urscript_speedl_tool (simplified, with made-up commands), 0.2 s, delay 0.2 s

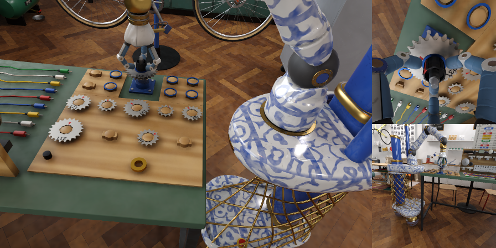R -110 460 708, 0 100 -1, -6 -1 -100, 41, tips 0 -29 132, 25 14 133, -25 14 133. Base. Camera 1401, 5 71 70, 100 -8 0

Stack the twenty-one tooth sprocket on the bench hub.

speedl(in_tool([0.000, 0.000, 0.000, 0.00, 0.00, 0.00]), a=5)
rq_move(171)
set_thumb([0.000, 0.000, 0.000])
set_index([0.000, 0.000, 0.000])
set_middle([0.000, 0.000, 0.000])
set_base([0.000, 0.000, 0.00])
